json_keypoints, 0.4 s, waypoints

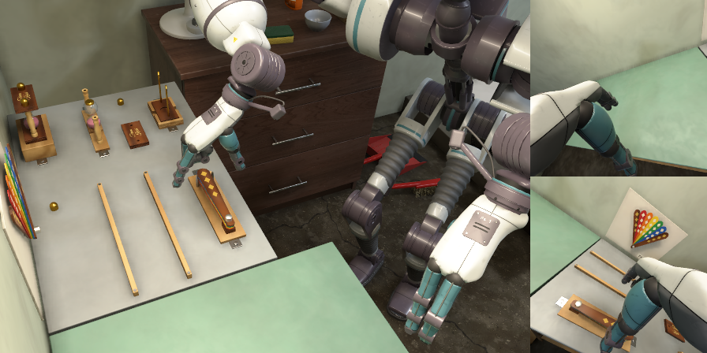R 689 -259 119, 0 -1 -100, 88 -47 0, 86, tips 21 -14 152, 22 130 152, 9 55 93. L 772 273 250, 0 0 -100, -100 0 0, 119, tips 22 14 152, 30 -130 154, 6 -130 154. Base. Camera 1324 327 920, -60 -41 -68, -60 80 5
{"right": {"points": [689.6, -258.3, 238.7, 642.5, -234.4, 118.7, 735.8, -283.8, 118.7], "thumb": [21.1, -13.8, 151.8], "index": [22.1, 129.6, 152.4], "middle": [8.9, 54.8, 93.0]}, "left": {"points": [772.2, 272.9, 370.4, 702.7, 272.9, 250.4, 841.7, 272.9, 250.4], "thumb": [21.5, 13.6, 151.9], "index": [29.9, -129.6, 153.6], "middle": [5.8, -130.1, 154.5]}, "base": [0.0, 0.0, 0.000]}

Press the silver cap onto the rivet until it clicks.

{"done": true}
